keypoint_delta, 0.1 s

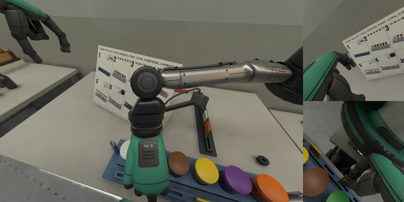R 10 298 47, 0 100 0, 5 0 -100, 0, tips 15 39 124, 23 53 126, 6 54 125, -10 43 56, -22 42 51. L -286 104 307, 0 100 0, -23 0 -97, 70, tips 14 -4 124, 23 -89 125, 6 -89 125, -10 -40 66, -21 -39 60. Base. Head -2 34. Camera 412, 1 70 72, 100 -1 0

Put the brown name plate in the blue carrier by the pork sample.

R501500499499499501499499501t504517494i498490496m500493496r500500500l501499501 L501499499499501496501501505t500501500i500500500m500500500r500500499l500500500 B496501447 E501499
